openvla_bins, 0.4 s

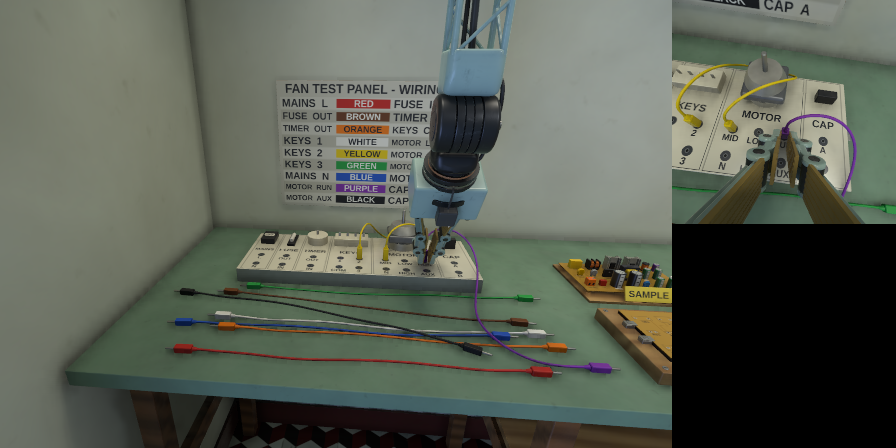R 200 63 800, 4 62 78, 100 3 -8, 11. Base. Camera 416, 1 -93 -36

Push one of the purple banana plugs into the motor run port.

128 128 128 128 128 128 37 128 128 128
